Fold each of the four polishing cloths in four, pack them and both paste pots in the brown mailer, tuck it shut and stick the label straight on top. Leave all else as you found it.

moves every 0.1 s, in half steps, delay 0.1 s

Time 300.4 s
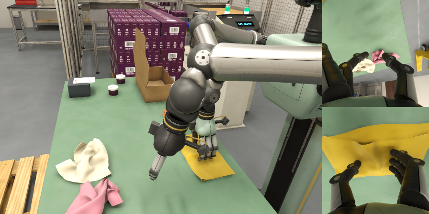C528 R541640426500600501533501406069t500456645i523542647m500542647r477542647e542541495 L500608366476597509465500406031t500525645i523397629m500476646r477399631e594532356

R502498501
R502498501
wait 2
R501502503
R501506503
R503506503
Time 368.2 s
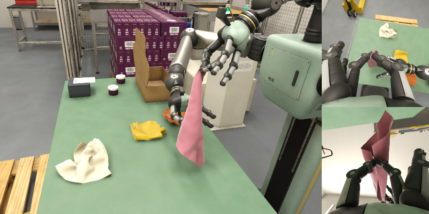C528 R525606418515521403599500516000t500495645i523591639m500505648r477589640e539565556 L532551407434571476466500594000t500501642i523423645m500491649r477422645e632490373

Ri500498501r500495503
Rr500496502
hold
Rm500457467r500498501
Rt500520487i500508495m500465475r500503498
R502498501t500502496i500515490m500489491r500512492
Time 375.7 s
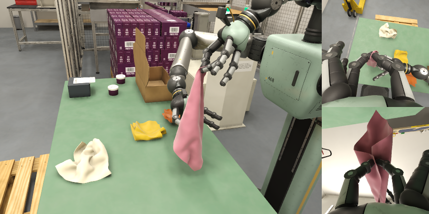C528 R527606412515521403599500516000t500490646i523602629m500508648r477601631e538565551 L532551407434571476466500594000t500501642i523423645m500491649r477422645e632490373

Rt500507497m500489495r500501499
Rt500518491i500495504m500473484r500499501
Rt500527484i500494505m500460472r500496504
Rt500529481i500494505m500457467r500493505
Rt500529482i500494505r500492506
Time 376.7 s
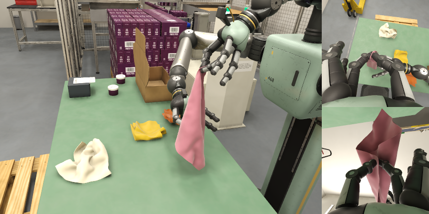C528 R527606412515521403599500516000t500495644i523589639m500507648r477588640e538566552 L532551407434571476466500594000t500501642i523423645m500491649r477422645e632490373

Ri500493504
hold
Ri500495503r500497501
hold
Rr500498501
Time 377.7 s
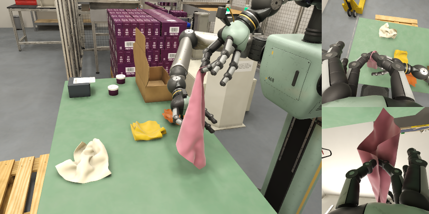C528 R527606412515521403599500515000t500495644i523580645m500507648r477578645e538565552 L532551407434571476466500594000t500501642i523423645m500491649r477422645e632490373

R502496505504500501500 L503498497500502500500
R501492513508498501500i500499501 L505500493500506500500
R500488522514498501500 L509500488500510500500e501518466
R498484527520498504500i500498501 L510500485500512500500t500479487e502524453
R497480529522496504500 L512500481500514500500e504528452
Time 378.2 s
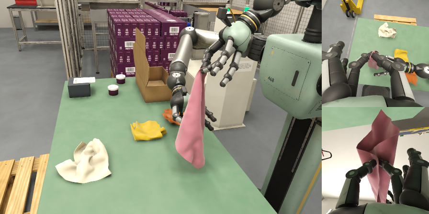C528 R527605415516527405599500516000t500495644i523579645m500507648r477578645e539561553 L532551406433571479470500595000t500501642i523423645m500492649r477422645e633492369

R497478529522496504500 L509498482499514502500e508528454
R497478529524496505500 L509500482499514502500e511528457
R498476527524498505500 L509502482500514500500
R500476528524498505500e512444496 L510504480501514498500
R498474525525496503500e514444493 L509502482503514499500e508532458
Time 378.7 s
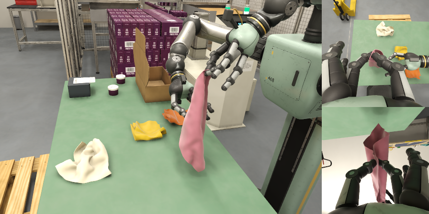C528 R526600423516546413598501519000t500495644i523577645m500507648r477578645e542548556 L534551401430570487483501598000t500501642i523423645m500491649r477422645e636499357

R499472523522496504500t500525484e513448490 L509502484500514500500e506536459
R499472523522496504500 L509506482499514502500e505538461
R500470526524496505500 L509504484499514502500
R501470524524498505500 L510504487500514500500
R502470522522498504500 L509508488500514500500
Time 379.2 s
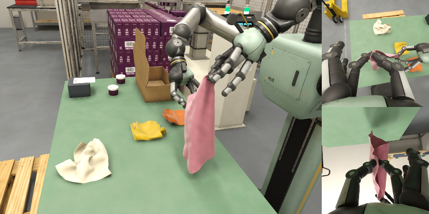C528 R525593431516564425598500522000t500495644i523577645m500507648r477578645e546533555 L536552397429570497496500600000t500501642i523423645m500491649r477422645e639508347

R501470524522496504500 L509514488500514500500
R500472522524496505500 L507518488500514500500
R500472522523496507500 L506522490500514500500e505538472
R501472520523498507500 L508524490500514500500e499546470
R501474518522498504500 L508526490500514500500
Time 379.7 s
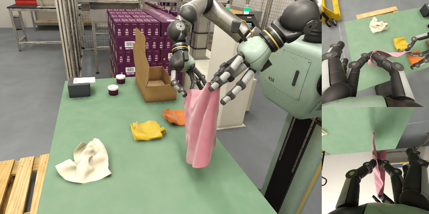C528 R524586437514579441597501524000t500495644i523577645m500507648r477578645e551521549 L537557393429570506509500600000t500501642i523423645m500491649r477422645e643517339

R502474516522498504500 L507528492500514500500
R503474514521498506500 L506528496501514498500
R504476512521498506500 L506530496500514500500
R502476512521500506500 L508532497500514500500
R503478508521500506500 L507532499500514500500
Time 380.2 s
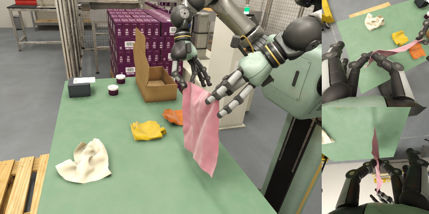C528 R524579441511590458597500526000t500495644i523577645m500507648r477578645e557509540 L539565391431571516523500597000t500501642i523423645m500491649r477422645e645527333

R503480508522500504500 L505532498502514501500
R501482507518500503500 L503530499502512501500
R503484503514500503500 L504524501500508500500
R503492503507500503500 L503512503
L503502503500502500500
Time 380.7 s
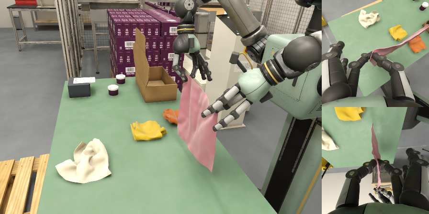C528 R524574443507596474597500525000t500495643i523577645m500507648r477578645e563501529 L540574390433571524534500594000t500501642i523423645m500491649r477422645e647535329

hold
hold
R501498503
hold
hold
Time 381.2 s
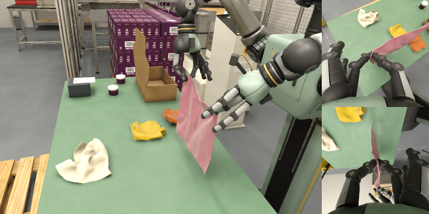C528 R524574443507597475597500526000t500495643i523577645m500507648r477578645e564501528 L540574390434571525534499594000t500501642i523423645m500491649r477422645e647535329

R502498505 L500496504
L500496506
hold
hold
hold
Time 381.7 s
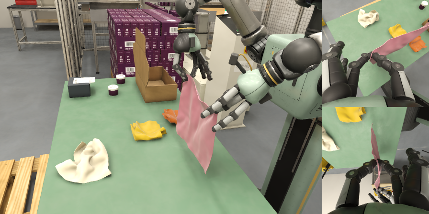C528 R524574444506597475597500526000t500495643i523577645m500507648r477578645e564501529 L539574391434571525534500594000t500501642i523423645m500491649r477422645e647535329

hold
hold
hold
hold
hold
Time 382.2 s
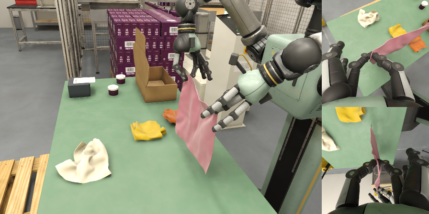C528 R524574443506597475597500526000t500495643i523577645m500507648r477578645e564501529 L540574391434571525534499594000t500501642i523423645m500491649r477422645e647535329

hold
hold
hold
hold
hold
R499506502 L502506501
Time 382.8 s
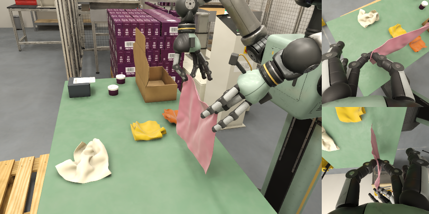C528 R524574443506597475597500526000t500495643i523577645m500507648r477578645e564501529 L540574391434571525534499594000t500501642i523423645m500491649r477422645e647535329

R497514501 L500514500
R494522500 L493520495
R488524497 L488524493
R483524493e490508481 L484524491
R480522492 L480522490
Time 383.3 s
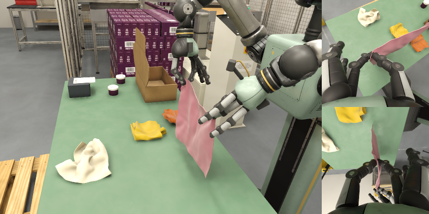C528 R523578443507597475597500526000t500495643i523577645m500507648r477578645e561502528 L538578389434571525534499594000t500501642i523423645m500491649r477422645e646537329

R471516491t500525485 L472516489e483494504
R463514490 L465514486
R456514487 L457510485
R452514485 L453512483
R449514486499500502500 L448514484
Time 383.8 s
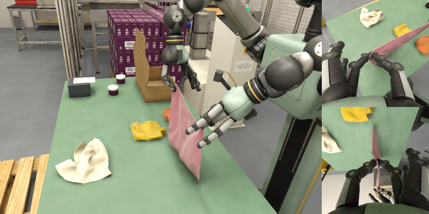C528 R514583439507597475597500526000t500495643i523577645m500507648r477578645e558506520 L529583385434571525535499594000t500501642i523423645m500491649r477422645e642537329

R449514486498500506500 L448514484
R449516488498500506500 L449516486
R446518489498500506500 L449518488499500502500
R449524488497500507500 L449524488
R449532488498500510500e476540469 L449528488e455500514
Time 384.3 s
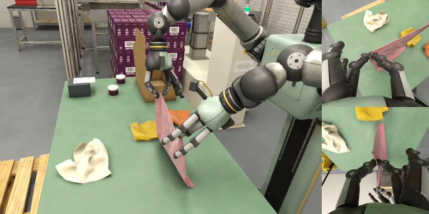C528 R497588434503597474597504526000t500495643i523577645m500507648r477578645e553513509 L513589380434571525535500594000t500501642i523423645m500491649r477422645e629537332

R451538489498500510500e474544474 L449534488
R454540490496502511500e472544478 L452538490
R460542493496500511500e475544486 L461544491
R468544494497500512500e478540489 L466544493
R474546494497500512500e479540494 L472544495
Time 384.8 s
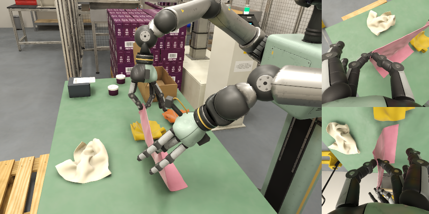C528 R484600431495596472596513526000t500495643i523577645m500507648r477578645e547524504 L499600376434571525535500594000t500501642i523423645m500491649r477422645e619539335

R477546497496502511500e477540499 L476544495
R483538500497502507500 L484536498
R491526501498500506500 L491526501
R497512501 L498512499
R501502503499500502500 L502502501
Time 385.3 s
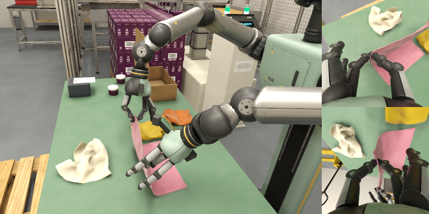C528 R479610429488595470595520525000t500496643i523577645m500507648r477578645e543530505 L494610375434571525535500594000t500501642i523423645m500491649r477422645e614542336

R503498503
hold
hold
hold
hold
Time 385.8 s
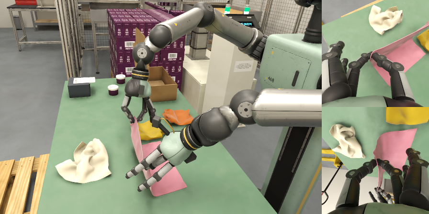C528 R478610429487595470595521525000t500496643i523577645m500507648r477578645e543530505 L494610375433570525535500594000t500501642i523423645m500491649r477422645e614543336

R507502505499498502500 L510502506
R514508508 L522508511500498500500
R522514511499498504500 L533516513
R528522511498496506500 L541522516
R533528515499496504500 L545528518500498500500
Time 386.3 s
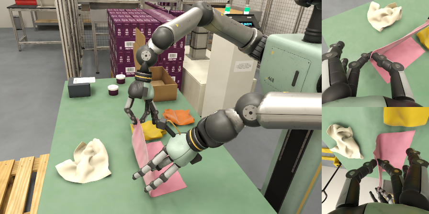C528 R482614431485594469593524527000t500496643i523577645m500507648r477578645e542529511 L500614377433570524534500594000t500501642i523423645m500491649r477422645e618545333

R536532517499496502500 L548532519
R538536517500494500500 L548536519
R541538516500494500500 L548538521
R536538517501496498500 L542538519
R533538515501498496500 L537538515
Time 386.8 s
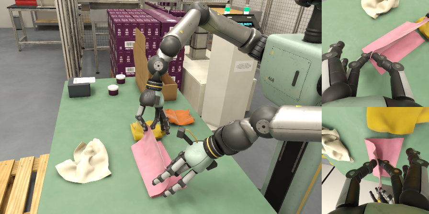C528 R491623434486594468592524531000t500496643i523577645m500507648r477578645e541531518 L511623381433570523533500594000t500501642i523423645m500491649r477422645e623549330

R529540514500498494500 L533540513
R523536512501498492500 L527536513e501510498
R518532509504498491500 L522532511
R514528508504498491500 L516524509
R511522504504500491500 L513520505
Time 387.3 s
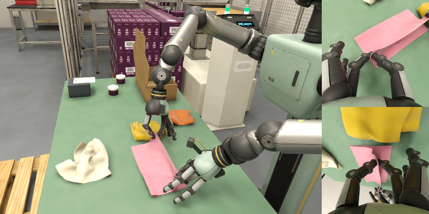C528 R498633437493595470593517533000t500496643i523577645m500507648r477578645e539535520 L518633384433570523533500594000t500501642i523423645m500491649r477422645e626553329

R507518503503500493500 L509514504
R505512504502500494500 L507510503
R502506505502500494500 L505506504
R501502503
hold
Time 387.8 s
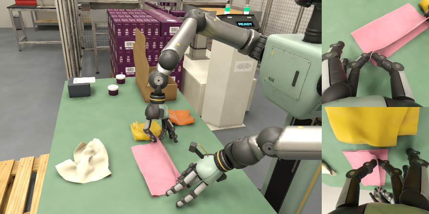C528 R499637437499596473594510533000t500496643i523577645m500507648r477578645e538538517 L520637385433570524533500594000t500501642i523423645m500491649r477422645e626555328

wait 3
Rt500521488i500503499m500461472r500502499 Lt500483489i500497499m500540472r500498499
Rt500504496i500512494m500481487r500512494 Lt500499497i500490495m500520486r500488494
Rt500485501i500514492m500508497r500520488 Lt500518502i500482490m500494496r500484491
Rt500478501i500516490m500517498r500518488 Lt500524503i500483489m500483498r500481488
Rt500476502i500513491m500519499r500514489 Lt500527504i500487491m500481499r500485489
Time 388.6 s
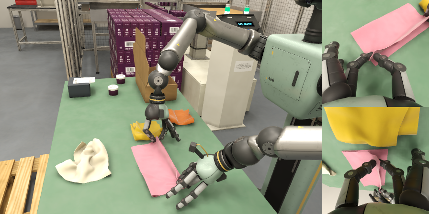C528 R499638437499596473594510533002t500490643i523588640m500510646r477592638e538539517 L520637385433570524533500594000t500508642i523410638m500490646r477410639e626555328

Rt500485501i500511491m500515500 Lt500517502i500491493m500486500r500491493
Rt500494500i500507494m500506500 Lt500508501m500495500r500495496
Rt500499500m500501500 Lt500502500i500496497
R503498503
R505498504 L503498503t500499500m500501500
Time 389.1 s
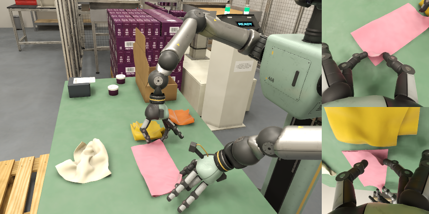C528 R499638437499596473594510533036t500473645i523602630m500526646r477602629e538539517 L520637385433570524533500594036t500528645i523397629m500474646r477397629e626555328

R507498505 L507498503
R510498506 L511496504
R514496508 L513496505
R516494509 L516496509
R519492507 L520494510
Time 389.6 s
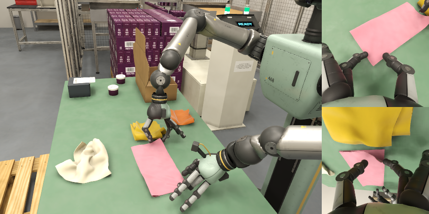C528 R501637438499596473594510533035t500473645i523602629m500526646r477602629e538538518 L522637385433570524533500594034t500527645i523397629m500475646r477397629e628555328

R520492508 L522490509
R522486509500502500500e505486509 L521482506499496497500
R521478506501506498500 L520468504498490495500
R522466504503510497500 L519454501497482490500
R529454503506516496500 L519446497497474486500
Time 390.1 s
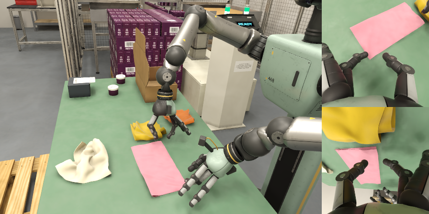C528 R506634440499596473595510530035t500473645i523602629m500526646r477602629e539535522 L528632386434572520528500596034t500527645i523397629m500475646r477397629e631554327

R529454503506520496500 L514448493498468484500
R526464500505522498500 L506458490500466485500e462446526
R520472497505524498500 L501466487501466487500e461448527
R520476493504524495500 L499468487503464488500
R518480492504524495500 L499470487503466488500
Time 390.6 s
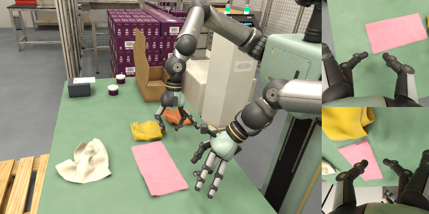C528 R513624439496598479599506511035t500473645i523602629m500526646r477602629e542528521 L530621383441581501498497600034t500527645i523397629m500475646r477397629e625541332

R518480492505524498500 L498472488503466486500
R518480492505524498500 L496476488503466486500
R517482490503524497500 L496478488501466486500
R516484487503524497500 L494480487501466487500
R516486487504524495500 L494482489503466488500
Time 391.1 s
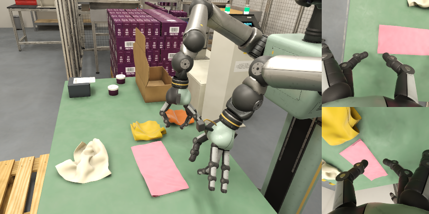C528 R517619436495599484599503488035t500473645i523602629m500526646r477602629e543526517 L529614379453588487465496594034t500527645i523397629m500475646r477397629e616532339

R516486487504524495500 L494484487503466488500
R513488488505524498500 L494486487503466488500
R514488486505524498500e508494469 L494488489503466486500e465478540
R514490486503524497500e507496471 L494490489503466486500e466470547
R513492488503524497500 L494490489504466491500e471476540
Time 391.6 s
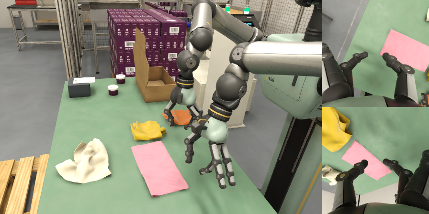C528 R521616432495599489593501463035t500473645i523602629m500526646r477602629e545525509 L527611374472593477434499575034t500527645i523397629m500475646r477397629e605524350

R513492488503524497500 L493492491507466494500e478486528
R514494486503524497500 L494494489510466496500e484488524
R514494486503524497500 L494494489512466498500e486492520
R514494486503526497500 L492492488512464498500
R513494488501526496500 L491492490510466497500
